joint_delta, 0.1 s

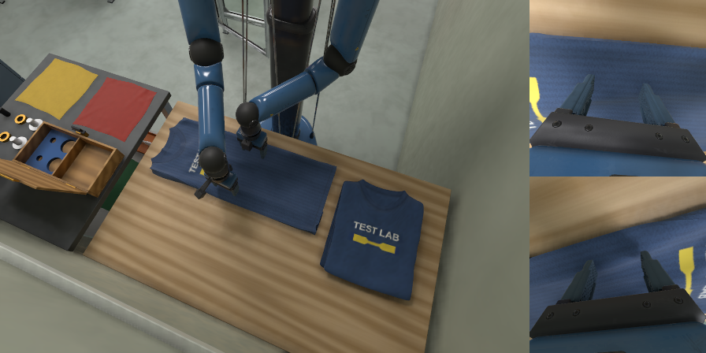R joints -26 18 63 0 -81 -148, 493 -19 854, 0 -1 -100, -10 -99 1, 69. L joints -39 -6 93 0 -87 34, 323 19 853, 1 1 -100, 10 99 1, 70. Torso joints 831. Base. Camera 731 264 1759, -33 -17 -93, -37 93 -4

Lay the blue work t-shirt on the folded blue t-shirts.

R484508481502513476500 L472501492505509568501 B500500500
